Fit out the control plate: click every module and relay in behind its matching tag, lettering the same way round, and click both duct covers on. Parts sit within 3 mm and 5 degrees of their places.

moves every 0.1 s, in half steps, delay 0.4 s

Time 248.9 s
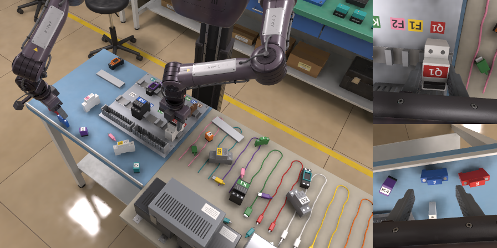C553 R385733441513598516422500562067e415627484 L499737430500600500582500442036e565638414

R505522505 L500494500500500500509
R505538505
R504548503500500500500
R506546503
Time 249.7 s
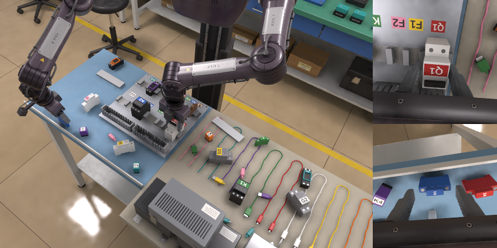C553 R386742441513598516422500562067e420634481 L499736429500600500582500442045e565637414

L504500503
hold
R505496505500500500460
R505496505500500500460
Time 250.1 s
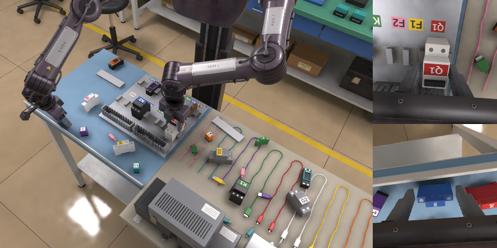C553 R386747441513598516422500562067e425640479 L499736430500600500582500442045e564637414

R505496505500500500460
hold
hold
R505494505500500502460
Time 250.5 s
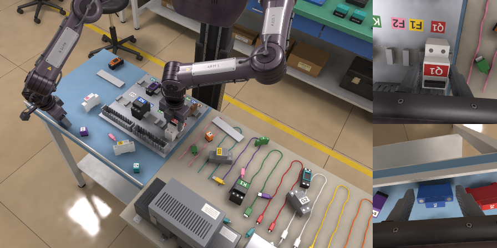C553 R386747441514598516422501562067e425641478 L499736430500600500582500442045e564637414

R505496505500500502490
R505496505500500500490
R507494505500500500490 L502496500
R505482505 L502486500
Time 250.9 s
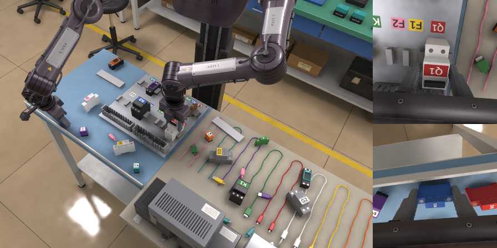C553 R386747441513598516422500562053e426641478 L499736430500600500582500442045e564637414

R505468505 L504470503500500500529
R505446505 L504448503
R513428508500502500500 L508432501500498500500e508464489
R531418511500510498500 L531430499500490500500e525448484
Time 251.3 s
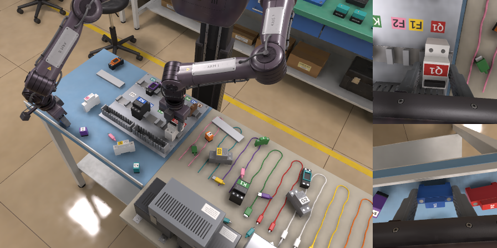C553 R386747441513598516422500562053e425640478 L499736430500600500582500442045e564637414

R550416514500516498500 L559436497500484500500e552444482
R572428516502522500500 L586462492500478500500e577466488
R593444515502528500500 L603488490500472500500e596490497
R605462515500532498500 L609506489500470500500e604502507
